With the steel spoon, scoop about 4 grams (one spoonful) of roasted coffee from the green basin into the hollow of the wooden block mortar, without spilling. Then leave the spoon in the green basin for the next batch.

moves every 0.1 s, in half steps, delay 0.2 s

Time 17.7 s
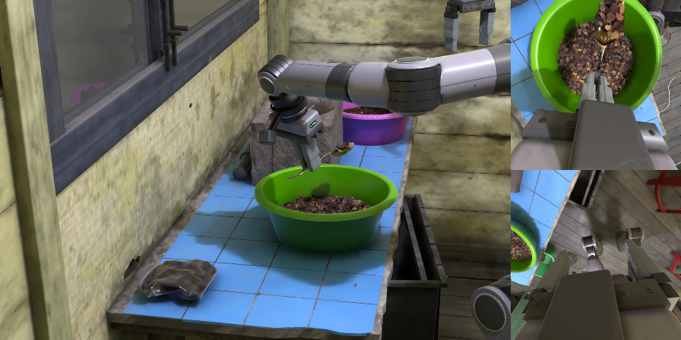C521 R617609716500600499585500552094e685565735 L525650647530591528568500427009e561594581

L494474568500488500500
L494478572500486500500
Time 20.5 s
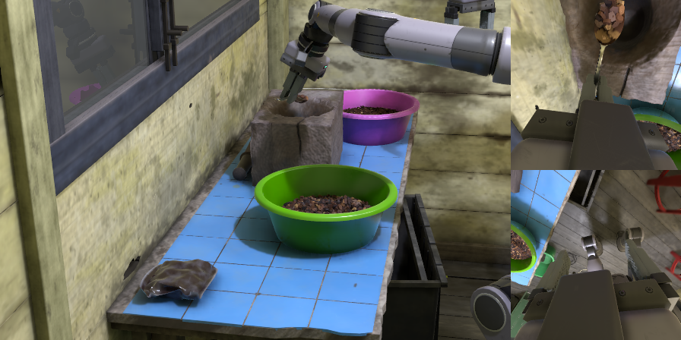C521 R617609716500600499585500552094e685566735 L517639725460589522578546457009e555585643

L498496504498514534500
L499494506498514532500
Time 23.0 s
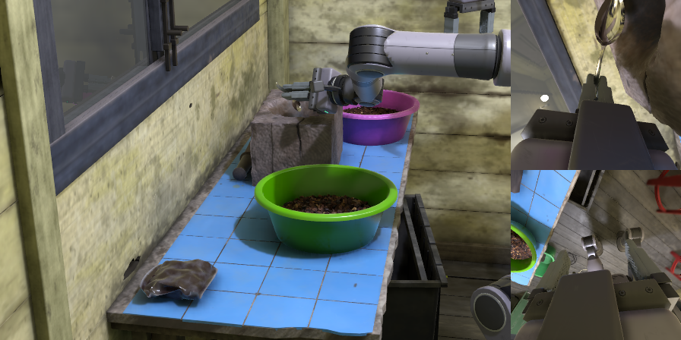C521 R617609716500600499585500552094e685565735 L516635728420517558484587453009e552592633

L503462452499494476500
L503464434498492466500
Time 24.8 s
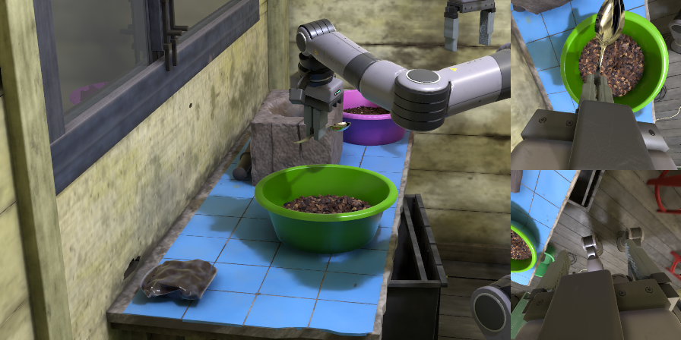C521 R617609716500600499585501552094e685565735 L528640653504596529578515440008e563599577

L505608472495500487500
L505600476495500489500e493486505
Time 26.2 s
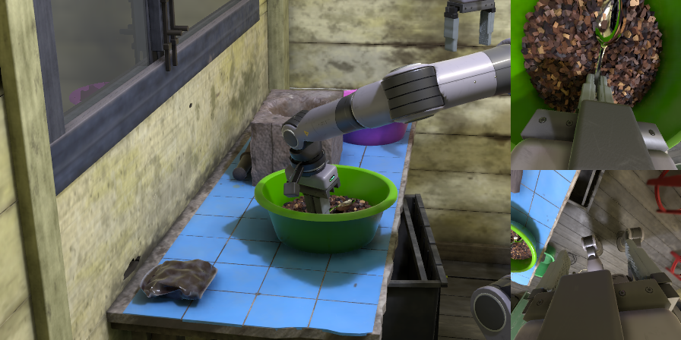C521 R617609716500600499585500552094e685565735 L530680644518596523579500438020e561597581

hold
hold
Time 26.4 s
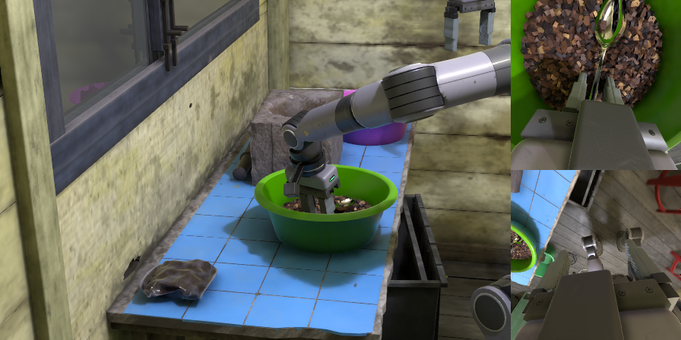C521 R617609716500600499585500552094e685565735 L530680644518596523579500438031e561597581

hold
hold
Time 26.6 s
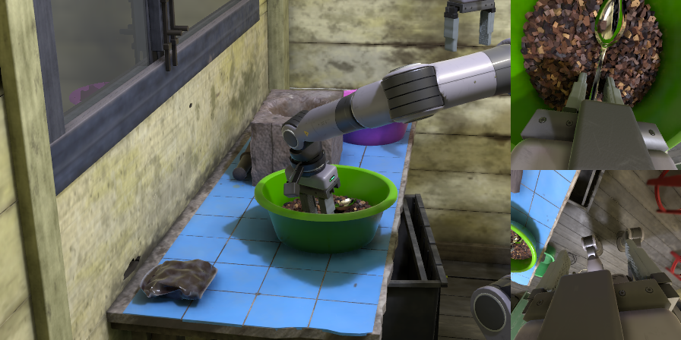C521 R617609716500600499585500552094e685565735 L530680644518596523579500438031e561597581

hold
hold
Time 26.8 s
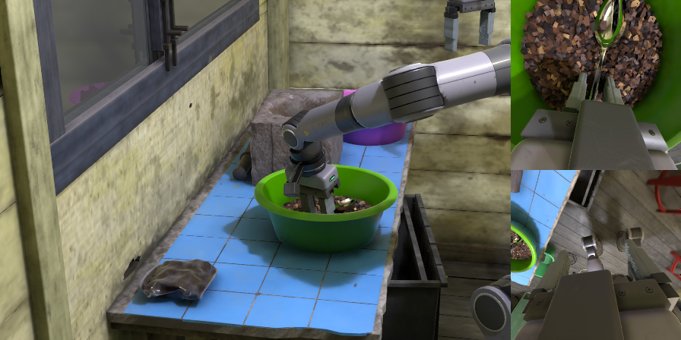C521 R617609716500600499585500552094e685565735 L530680644518596523579500438031e561597581

L500490500
L500480500500500500504
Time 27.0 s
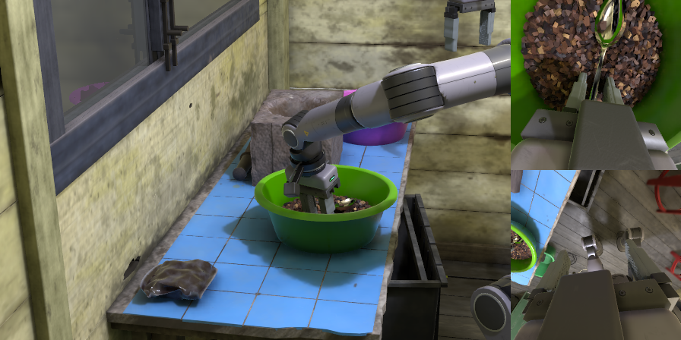C521 R617609716500600499585500552094e685565735 L530680645518596523579500438031e561597581

L500464500
L502448500500500500515
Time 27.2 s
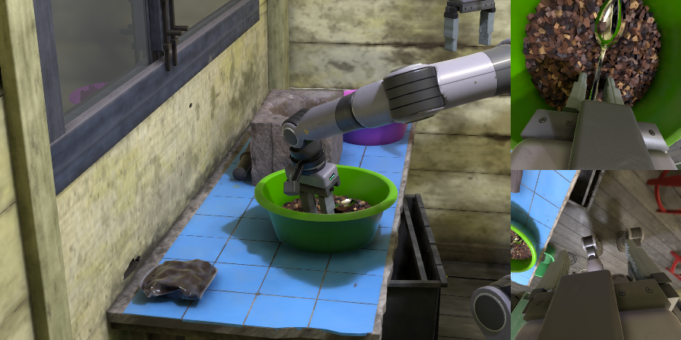C521 R617609716500600499585500552094e685565735 L530678645518596523578500438031e561597581

L508436499
L514430498500500500521
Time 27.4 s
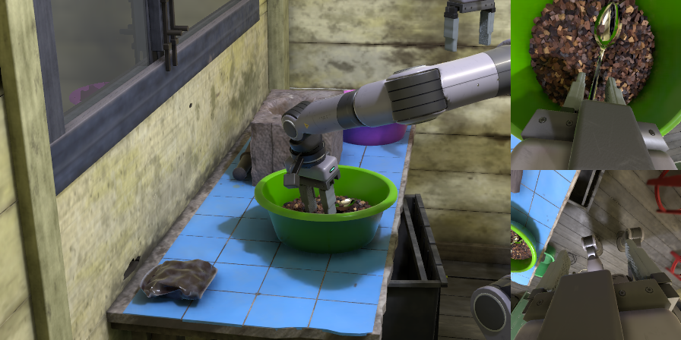C521 R617609716500600499585500552094e685565735 L530674644518596523578500438046e562597579

L523424496
L533418494500500500520
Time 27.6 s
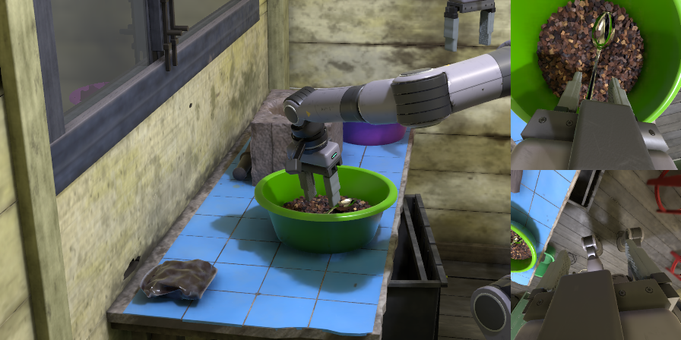C521 R617609716500600499585500552094e685565735 L531666644518596523579500438061e564598576

L535420492
L533428494500500498507
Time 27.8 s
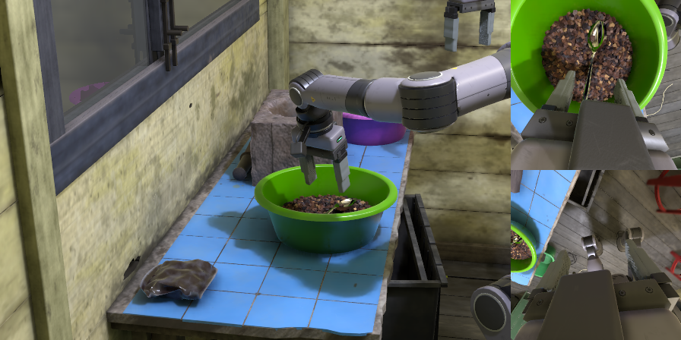C521 R617609716500600499585500552094e685565735 L534657643518596523578500438082e566599574

L527446497
L516466498
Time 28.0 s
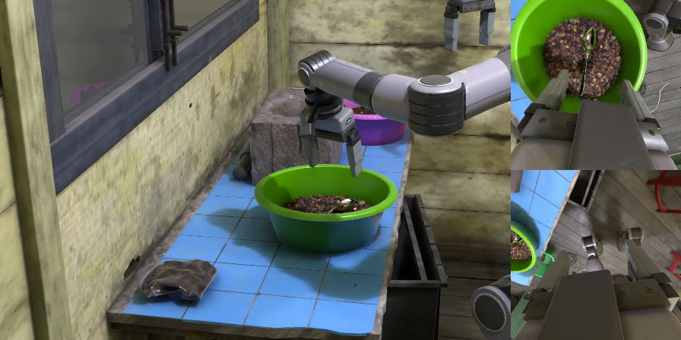C521 R617609716500600499585500552094e685565735 L538649642517596523579501438094e568600571

L506484499
hold
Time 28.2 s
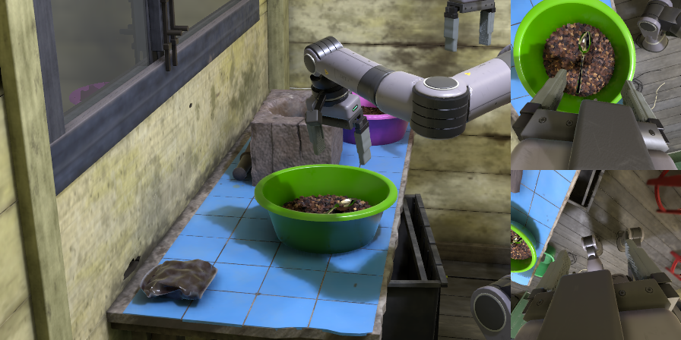C521 R617609716500600499585500552094e685565735 L540643642518596523579500438094e569600569

hold
hold
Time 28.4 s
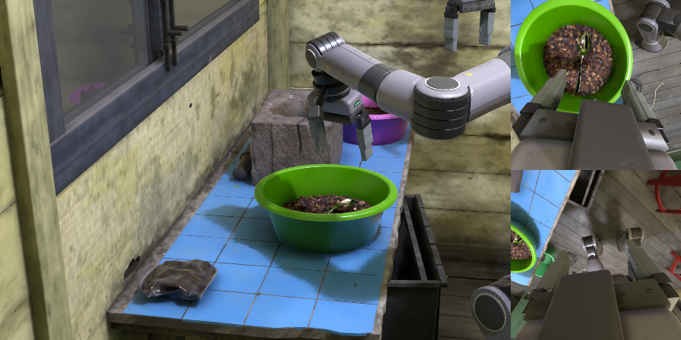C521 R617609716500600499585500552094e685565735 L541642642518596523578500438094e570600569

hold
hold
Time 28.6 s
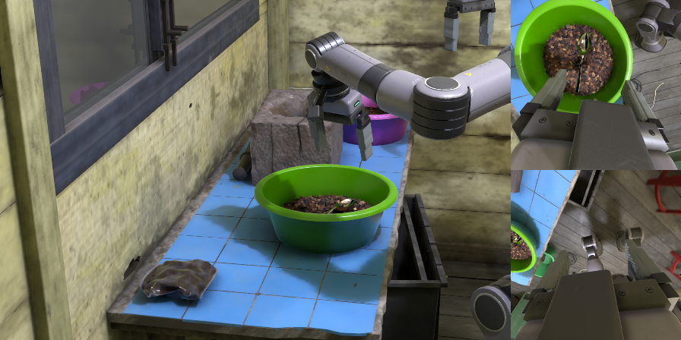C521 R617609716500600499585500552094e685565735 L541642642518596523578500438094e570600569

hold
hold
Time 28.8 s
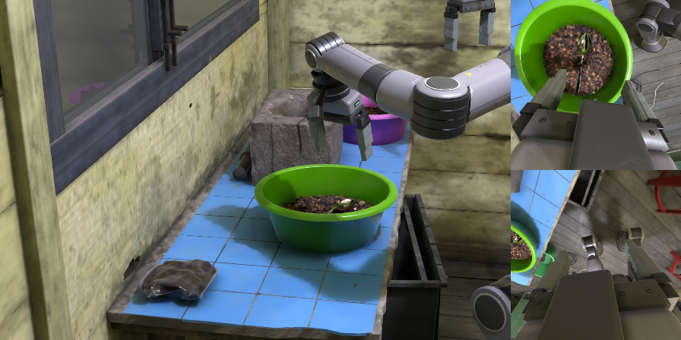C521 R617609716500600499585500552094e685565735 L541642642518596523578500438094e570600569

hold
hold
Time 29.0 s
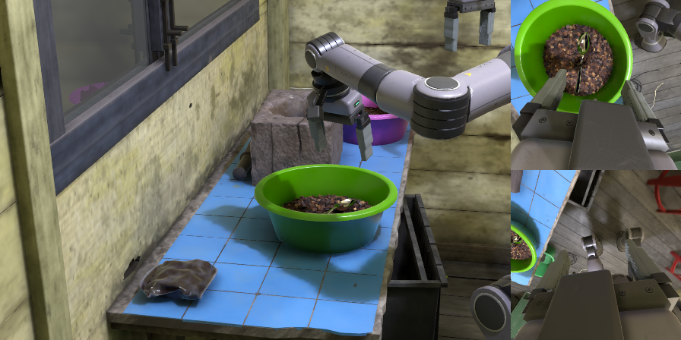C521 R617609716500600499585500552094e685565735 L541642642518596523578500438094e569600569

hold
hold
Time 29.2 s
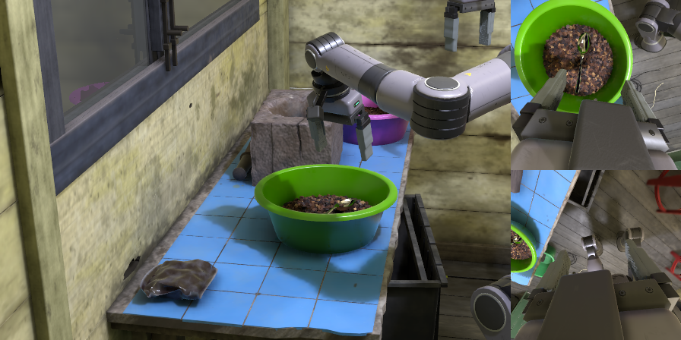C521 R617609716500600499585500552094e685565735 L541642642518596523578500438094e569600569

hold
hold
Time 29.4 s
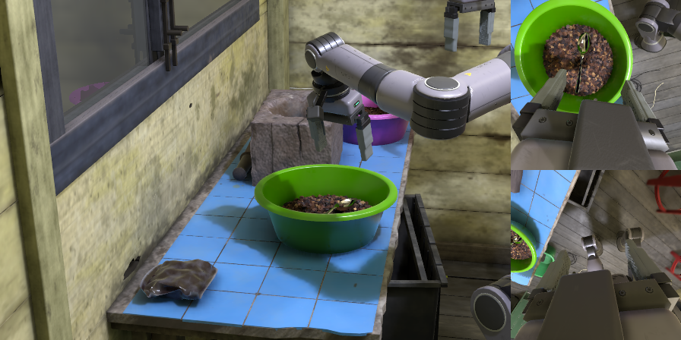C521 R617609716500600499585500552094e685565735 L541642642518596523578500438094e569600569

hold
hold
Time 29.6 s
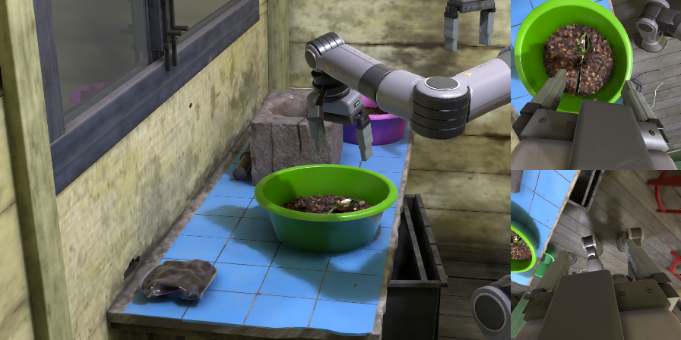C521 R617609716500600499585500552094e685565735 L541642642518596523578500438094e569600569

done
